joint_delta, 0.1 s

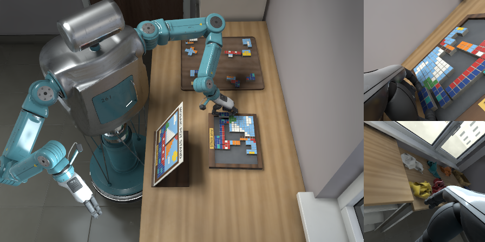R joints 48 56 -13 125 56 -102 36, 474 -329 230, 0 0 -100, 100 0 0, 96, tips 15 -12 123, 21 106 124, 4 106 125. L joints 81 73 -100 126 33 -83 112, 426 382 36, 0 0 -100, -69 -73 0, 26, tips 17 -18 107, 17 -73 108, 6 -44 63. Torso joints 288. Base. Camera 1015 -354 1299, -45 36 -82, 65 76 -2

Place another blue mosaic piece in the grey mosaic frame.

L498489502489513490506485t500491498i501510497m500500500 B500500500
